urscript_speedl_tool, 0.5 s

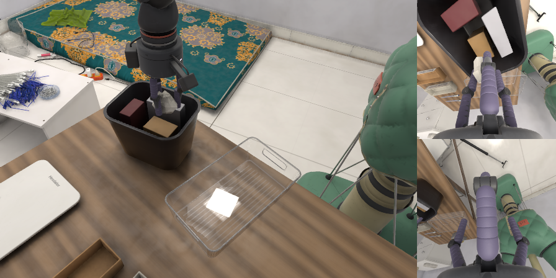R 128 300 802, 0 100 0, 43 0 90, 102. L -77 422 492, 0 100 0, 43 0 90, 39. Camera 600, 3 74 68, 100 -4 0

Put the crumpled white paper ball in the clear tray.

speedl(in_tool([-0.001, 0.000, 0.000, 0.00, 0.00, 0.00]), a=5) # right
rq_move(0) # right
speedl(in_tool([-0.172, 0.007, 0.001, 0.00, 0.00, 0.00]), a=5) # left
rq_move(166) # left
